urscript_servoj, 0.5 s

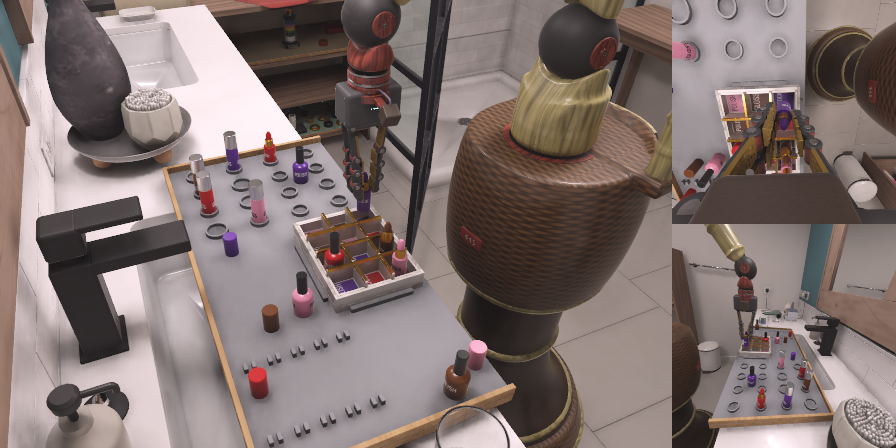R joints 7 -6 34 114 0 38 92, 437 -47 123, 0 0 -100, -99 15 0, 22. Torso joints 247. Base. Camera 874 585 648, -40 -67 -63, -86 52 0
servoj([0.1179, -0.1019, 0.5970, 1.9869, 0.0029, 0.6579, 1.5979])
rq_move(212)
set_torso([0.247])
set_base([0.000, 0.000, 0.0000])

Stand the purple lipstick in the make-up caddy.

servoj([0.1191, -0.0719, 0.6282, 1.9835, 0.0022, 0.6004, 1.5975])
rq_move(222)
